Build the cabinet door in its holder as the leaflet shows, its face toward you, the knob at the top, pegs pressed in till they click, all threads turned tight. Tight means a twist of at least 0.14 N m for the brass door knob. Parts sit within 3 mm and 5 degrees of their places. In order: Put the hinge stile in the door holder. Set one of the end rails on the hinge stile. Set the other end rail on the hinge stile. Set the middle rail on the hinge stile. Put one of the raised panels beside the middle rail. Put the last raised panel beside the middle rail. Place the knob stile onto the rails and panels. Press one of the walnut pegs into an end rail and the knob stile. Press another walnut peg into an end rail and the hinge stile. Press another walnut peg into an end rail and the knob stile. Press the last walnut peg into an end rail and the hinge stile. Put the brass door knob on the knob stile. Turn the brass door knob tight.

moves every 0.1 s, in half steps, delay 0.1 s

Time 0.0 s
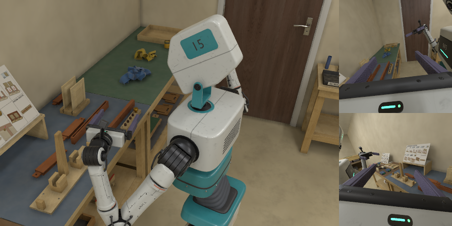C534 R517685625415507447452532582128e596745628 L456688522519507598598503480128e459756448

hold
B500500503
B501500512
B503500524
R498500500 B505500535
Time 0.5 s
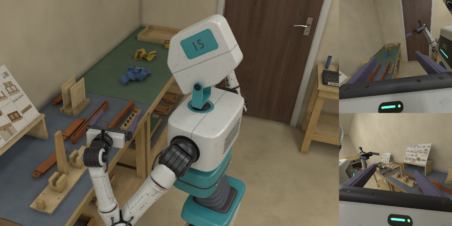C534 R512685624417507444449532580128e591745630 L455688519516507599599503484128e461756445

B506500546
R498500500 L500500498 B507500555
B507501562
B508501568
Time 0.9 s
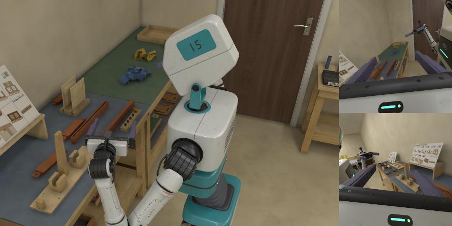C534 R492685618427507431437533570128e569745637 L453688505500507600600503500128e470756433

R498500498 B509501573
B509500576
B509500576
B509501574
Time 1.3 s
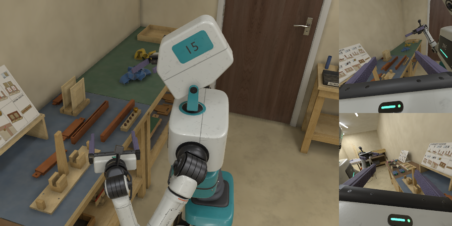C534 R469685606443507418424533556128e545745640 L454688488479507598598502520128e483756422

B509501571
R500500500500500500500 B508500567
L500500500 B507500560
B506501551
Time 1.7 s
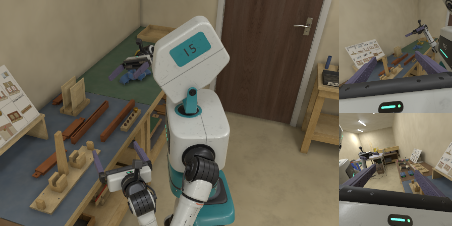C534 R448685588462507408413533538128e514745638 L458688470459507591591502541128e501756412

B505501542
B504500532
R502500502 L500500502 B503499520
R502500504 B501500508
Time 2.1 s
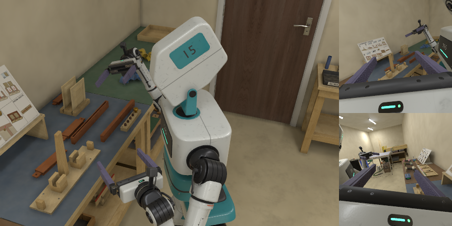C534 R438685576473507404410532528128e495745634 L462688460448507585586502551128e513756407

hold
L500500500
hold
hold
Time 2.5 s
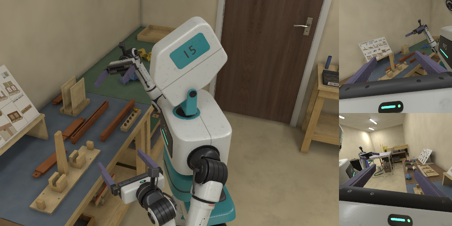C534 R438685576474507404409532527128e494745633 L462688460448507585585503552128e515756407

hold
hold
R493508507503506504460 L485508504498500498500
R484518514509510511460 L469520510495502495500
R474528519512516518460 L454530515491504493500
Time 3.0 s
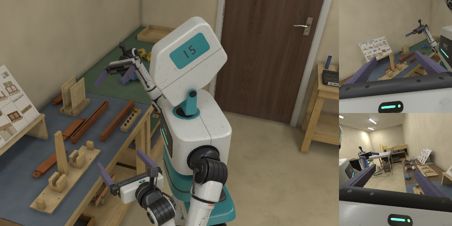C534 R437686577472507404410531529128e494745633 L461688460448507585585502552128e514756407

R465534526516522520500 L440538517485504492500
R456540533523526523460 L425546519481504490500
R445544538529528526460 L417554522478504485500e457470491
R440544543531530528460 L415556522476504485500e448466496
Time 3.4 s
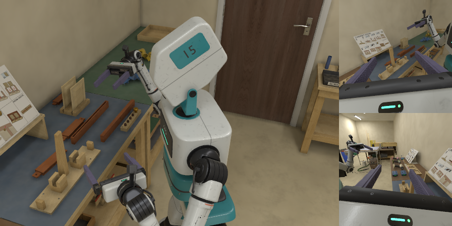C534 R430693582456514411412512546085e496749630 L448697464452520586588502548128e510752406

R438544545533532526480 L417552522477504487500e447466502
R438544545538530523500 L427546520481502490500e453472506
R440544545540530521500 L440538515485500492500
R442542545542530517500 L456526511491500495500
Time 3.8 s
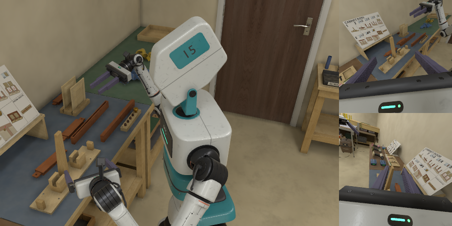C534 R414704593431525432428477565044e498752628 L429709470459540582590500544128e496745406

R442542547543530513500 L471518507494500497500
R444542546543528511500 L484510502
R446542546545528507500
R450542546546528503500
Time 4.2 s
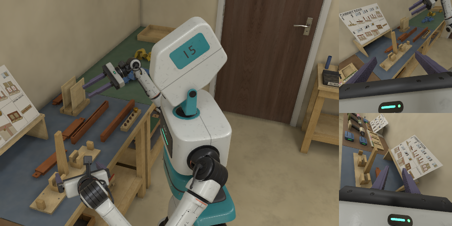C534 R403712602417534455444452567044e501752628 L423712471460543581590500544128e494743407

R454542547546526499500
R456544547547524494500
R460544546546524489500
R465546544544524485500
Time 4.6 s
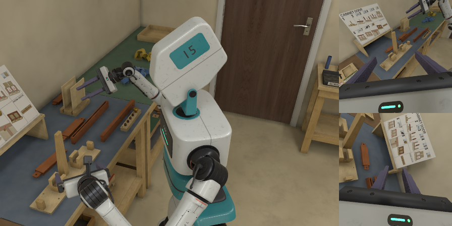C534 R391723614412546490456427553044e501744635 L423712471460543581590500544128e494743407

R469548543545524481500
R473548543543522477500
R479546540539520474500
R486538533529516475500
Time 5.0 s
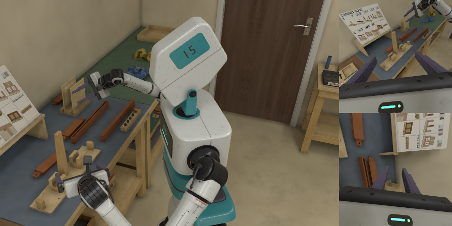C534 R385732622419556518453420537044e496733641 L423712471460543581590500544128e494743407

R493528523520512480500
R496526520516508482500e469436508
R497528522515508480500e464460498
R499532526515510476500e454504482
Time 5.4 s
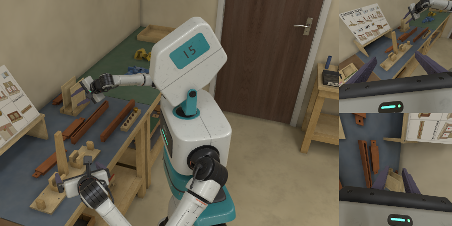C534 R383740629433564539442423526044e486714645 L423712471460543581590500544128e494743407

R501538524515512472500e445538469
R502544520516510468500e442542463
R508552521515510459500e440532461
R515562524510512453500e442516463
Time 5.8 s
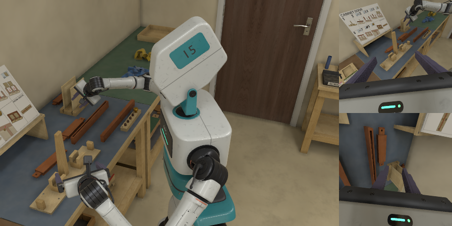C534 R383748634450570550429433523044e477720640 L423712471460543581590500544128e494743407

R519568522504512452500e449502468
R522568521499510456500e459492475
R522564517495506461500e470490482
R519556512491504471500e477490487
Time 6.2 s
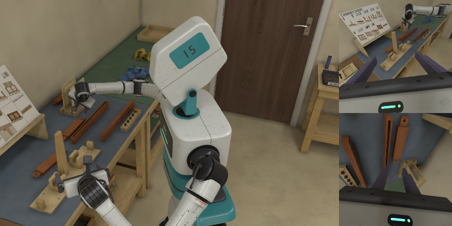C534 R387762639482581556412461528044e466721632 L423712471460543581590500544128e494743407

R511542509492502481500e487492492
R505530507493502487500e491496493
R502516502
hold
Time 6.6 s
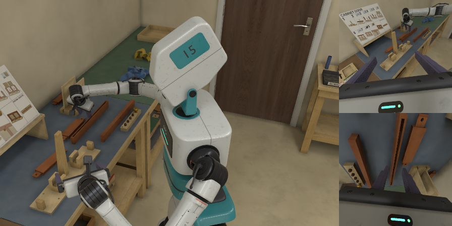C534 R389772641498585552408479532044e462720630 L423712471460543581590500544128e494743407

hold
hold
hold
hold
R500510504498500500500
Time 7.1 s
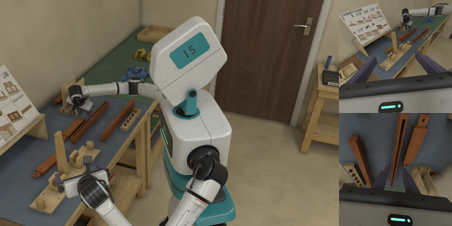C534 R389773641498586552408479532044e462720630 L423712471460543581590500544128e494743407

R499522508
R499534512498500502500
R496544516496498503500
R495550522
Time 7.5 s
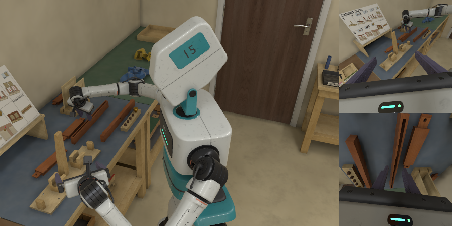C534 R389777643498586550408479532044e463721630 L423712471460543581590500544128e494743407

R497552524
R498546520
R500536518
R500524514
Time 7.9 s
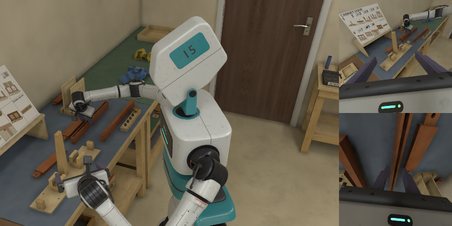C534 R388789648497587549408479532044e464723630 L423712471460543581590500544128e494743407

R499516508
R500508504
hold
R500500500
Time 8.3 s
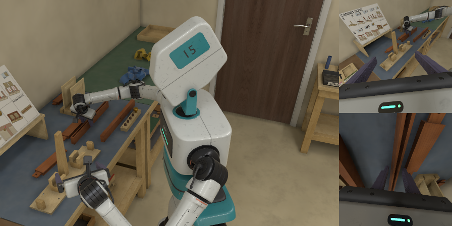C534 R388792650497587549408479532044e464724630 L423712471460543581590500544128e494743407

hold
R500500500498500500460
R500500500498500500460
R500500500500500500460
R500500500500500500460
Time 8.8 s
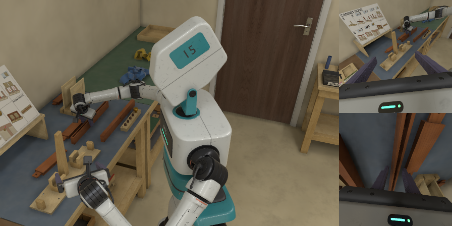C534 R388792650497587548408479532043e464724630 L423712471460543581590500544128e494743407

R500500500500500500477
hold
hold
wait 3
R500484500
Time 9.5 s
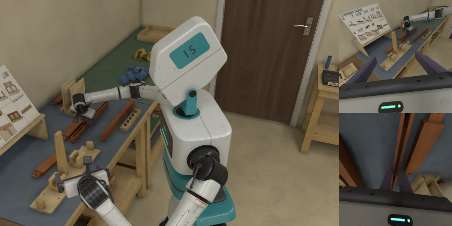C534 R388792650497587548408479532020e464724630 L423712471460543581590500544128e494743407

R500464500500502502500
R500442498499508510500
R501428494500516518500
R504414484497522526500
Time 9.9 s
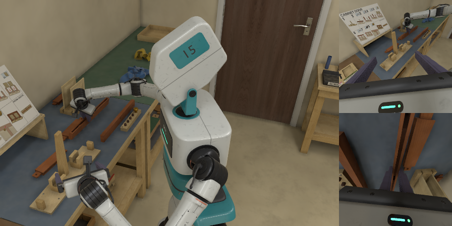C534 R389783649494588548410474536020e465721632 L423712471460543581590500544128e494743407

R511406475492526529500
R518406466490530535500
R521412458488534537500
R522422450484536536500
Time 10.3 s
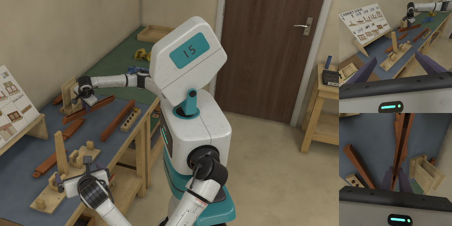C534 R391763643482587545429457556020e472714639 L423712471460543581590500544128e494743407

R523434444480536536500 L500500500
R523444440476536533500
R523452438474536531500
R522462436472536531500
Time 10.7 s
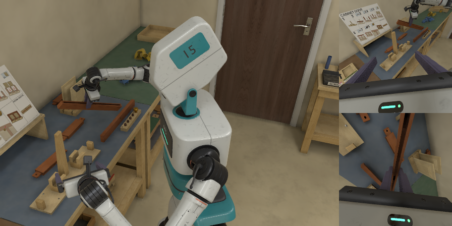C534 R396749631470588537460453579020e479707643 L423712471460543581590500544128e494743407

R520468434470536529500
R520472434467536524500
R518478434465536522500
R514484431463536520500
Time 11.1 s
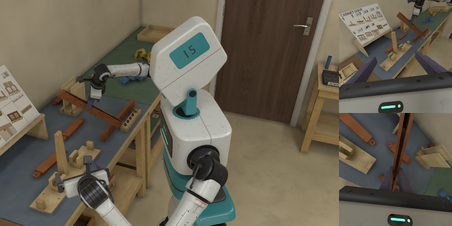C534 R401742616460588526494469595020e483703645 L423712471460543581590500544128e494743407

R514488433464536518500
R512492433462536514500
R508496432461536509500
R506500434459536507500
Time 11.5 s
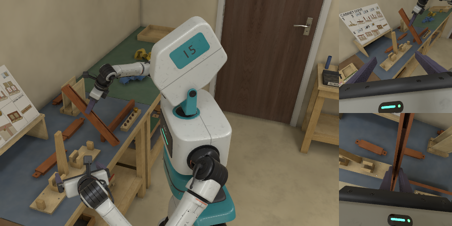C534 R404740601455588512523499597020e484701646 L423712471460543581590500544128e494743407

R504504436459536505500
R502506436460536501500
R501510438460536497500
R497514439461536493500
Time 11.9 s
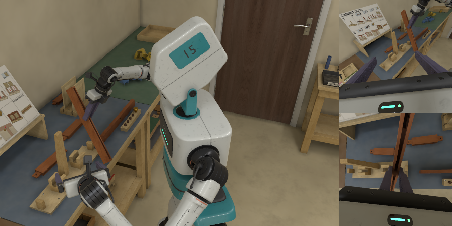C534 R404741587454589497549528582020e481705644 L423712471460543581590500544128e494743407

R495516439461536491500
R493520443461536489500
R490524446463536486500
R488526448464536482500
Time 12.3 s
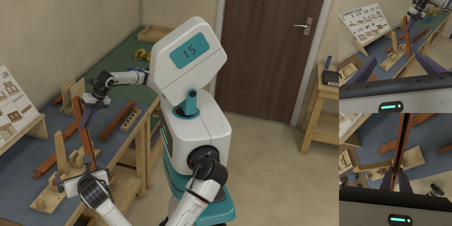C534 R403745574458589483572544554020e476712641 L423712471460543581590500544128e494743407

R486528448466538480500
R484534452468538478500
R481536457469538476500
R478540463471536472500
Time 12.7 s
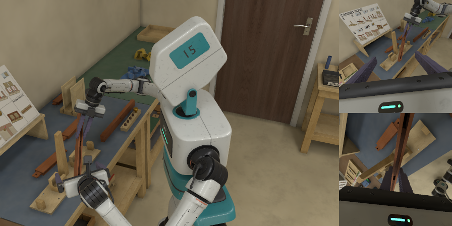C534 R400752563466589471590540519020e469721635 L423712471460543581590500544128e494743407

R478542467473536471500
R477544471478536469500
R479544477481534470500
R482540486487530474500
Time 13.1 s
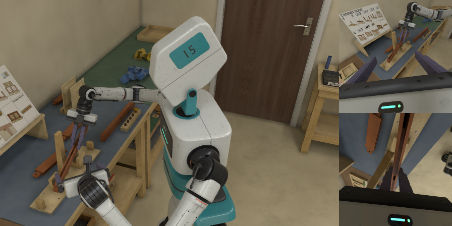C534 R394763556479590461597515483020e463730625 L423712471460543581590500544128e494743407

R485536494490524479500
R488526499492518485500
R494518499495512489500
R498508500
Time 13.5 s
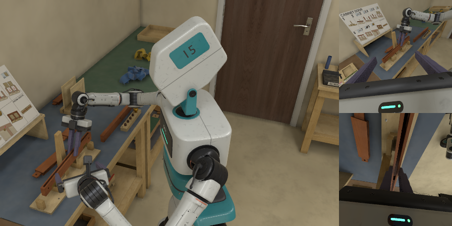C534 R391770555485590458595502469020e461733622 L423712471460543581590500544128e494743407

R500502502498502500500
hold
R500498500
hold
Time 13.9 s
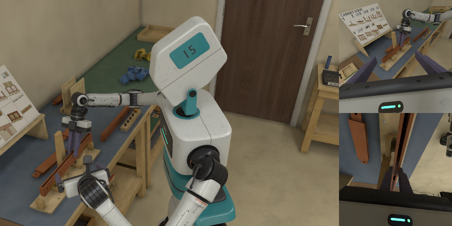C534 R391771555485590458594500467020e461733622 L423712471460543581590500544128e494743407

R496500502
R493502505
R493502505498500500500
R493502505
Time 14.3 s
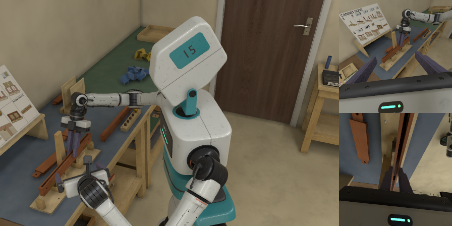C534 R390771555485590458595500467020e461733622 L423712471460543581590500544128e494743407

R491502505498500500500
R491502505
R496504503
R498506502
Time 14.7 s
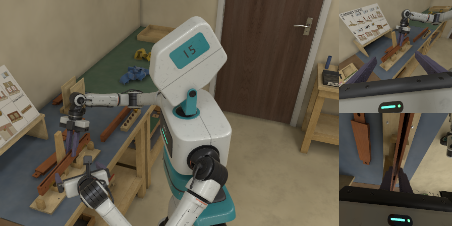C534 R389772557486589457595499467020e460733621 L423712471460543581590500544128e494743407

R500510500
R500510500
R500510500
R500508500
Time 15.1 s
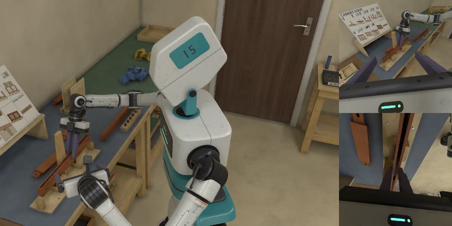C534 R388774557486589457595499467020e461734621 L423712471460543581590500544128e494743407

R500508500
R500508500
R500510500
R500510500
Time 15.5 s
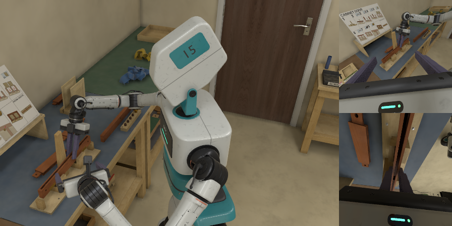C534 R388776557486589457595499467020e461735621 L423712471460543581590500544128e494743407

R500510500
R500510500
R500508500
R500508500
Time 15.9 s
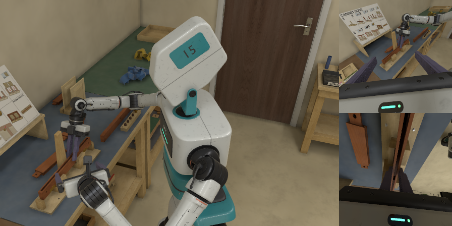C534 R388779557486589457595499467020e462736621 L423712471460543581590500544128e494743407

R500508500
R500510500
R500510500
R500508500
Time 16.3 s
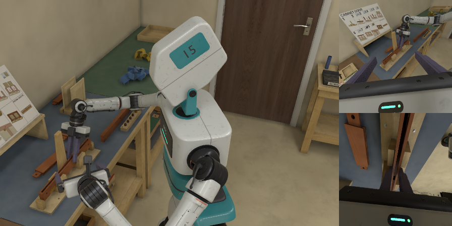C534 R388781557486589457595499467020e462736621 L423712471460543581590500544128e494743407

hold
hold
hold
R500500500
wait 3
R500500500500500500524
hold
hold
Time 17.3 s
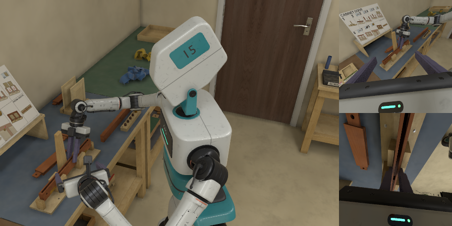C534 R388781557486589457595500467020e463736621 L423712471460543581590500544128e494743407

hold
hold
hold
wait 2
R502490504500500498528
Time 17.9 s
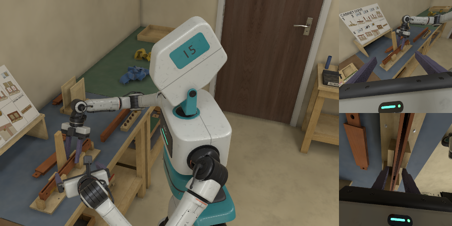C534 R388781557485589457595500467044e463736621 L423712471460543581590500544128e494743407

R503476510
R504458515
R504448521
R490448533
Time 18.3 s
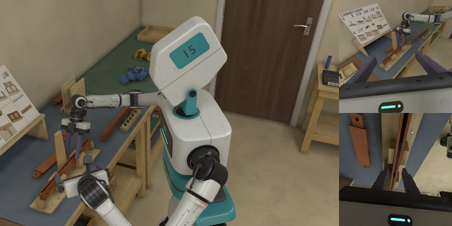C534 R389774559486589457595499467052e462734623 L423712471460543581590500544128e494743407

R472462545498500502500
R452494551489502505500
R438524551479506508500
R432542546473508509500
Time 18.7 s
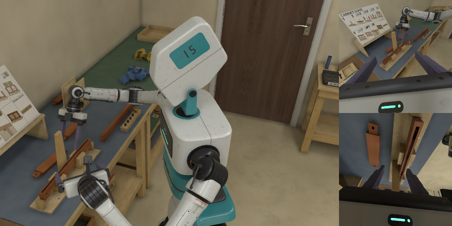C534 R382769569484586452594499466072e461730624 L423712471460543581590500544128e494743407

R431548542473508511500
R433550534474508513500
R440550527474508513500
R454548517478508512500
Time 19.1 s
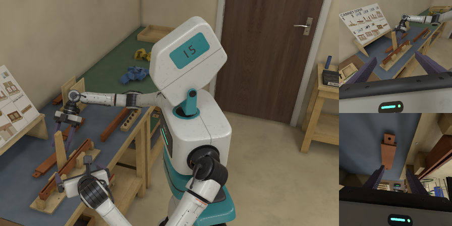C534 R367780578475573436592499462072e460734620 L423712471460543581590500544128e494743407

R465544506483506510500
R476534497489506507500
R487526494493504505500
R495514495
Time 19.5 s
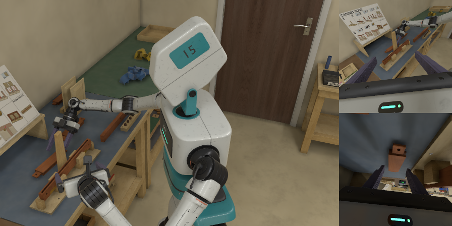C534 R360788578468562429591499458072e455737613 L423712471460543581590500544128e494743407

hold
hold
hold
R495504491
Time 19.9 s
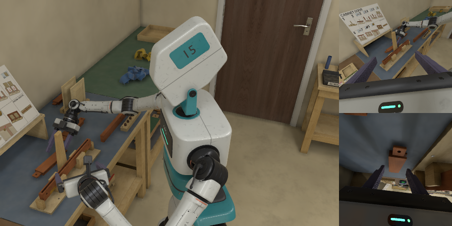C534 R360789578467562429591500458072e455738612 L423712471460543581590500544128e494743407

R492510483
R487516474500502500500
R485522470
R485524470
